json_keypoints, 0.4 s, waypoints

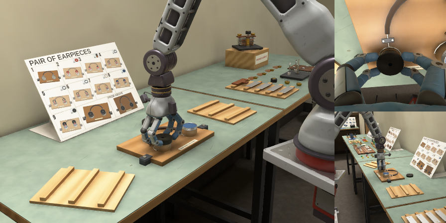R 511 -405 861, 0 0 -100, -97 -24 0, 45, tips 19 -30 132, 18 30 131, -18 30 131, -18 -30 131. Camera 1047 501 1336, -49 -80 -34, -85 53 -2
{"arm": {"points": [511.1, -405.3, 981.4, 542.3, -397.0, 861.4, 479.7, -412.7, 861.4], "thumb": [18.6, -30.4, 131.8], "index": [18.4, 30.1, 131.4], "middle": [-18.4, 29.6, 130.9], "ring": [-18.4, -29.6, 130.9]}}

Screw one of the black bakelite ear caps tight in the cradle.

{"arm": {"points": [511.7, -405.6, 982.5, 531.9, -419.5, 862.5, 490.9, -391.3, 862.6], "thumb": [18.5, -23.7, 130.0], "index": [18.4, 18.5, 127.5], "middle": [-18.4, 18.8, 127.0], "ring": [-18.4, -18.7, 127.1]}}
